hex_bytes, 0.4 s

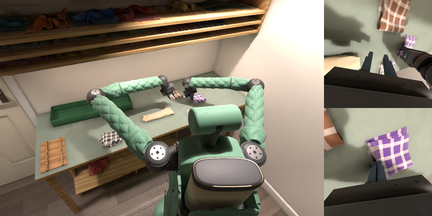R 319 1021 1249, 35 93 14, 86 -37 34, 2. L 123 944 1172, 44 88 17, 82 -47 33, 30. Base. Camera 1045, 3 68 74, 100 -4 0

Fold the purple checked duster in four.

7EE80E80F800800800FFF7F581280E800800800BAF800800800
